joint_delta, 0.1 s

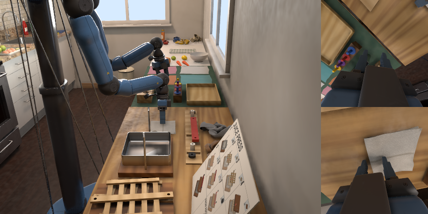R joints -32 9 79 -4 -92 41, 425 -23 22, -2 -10 -99, -17 -98 10, 45. L joints 2 2 114 2 -107 -70, 471 219 172, 17 -3 -98, -92 -35 -15, 39. Torso joints 799. Base. Camera 232 -1426 709, 12 91 -40, 99 -14 -3

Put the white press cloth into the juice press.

R500501489500511501500 B500500500
